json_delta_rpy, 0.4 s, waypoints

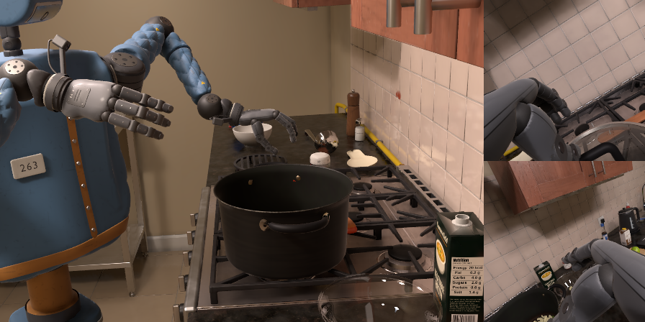R 418 49 374, 23 83 -51, 97 -19 12, 96, tips 17 -13 122, 29 106 124, 6 107 125, -18 107 121. L 252 593 164, 47 27 -84, -58 -62 -53, 42, tips 16 -18 123, 26 -76 125, 6 -76 125, -15 -77 121. Camera 1196 -502 570, -68 67 -30, 72 70 -6

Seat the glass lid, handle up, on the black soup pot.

{"right": {"position": {"x": -0.1, "y": 0.1, "z": 0.1}, "rotation": {"roll": 0.1, "pitch": -0.1, "yaw": 0.0}}, "left": {"position": {"x": -7.4, "y": -4.4, "z": -14.9}, "grip": 0.33, "thumb": {"thumb_x": 0.0, "thumb_y": -5.0, "thumb_z": 0.0}, "index": {"index_x": -1.0, "index_y": 6.0, "index_z": 0.0}, "middle": {"middle_x": 0.0, "middle_y": 5.0, "middle_z": 0.0}, "ring": {"ring_x": 0.0, "ring_y": 5.0, "ring_z": 0.0}}}
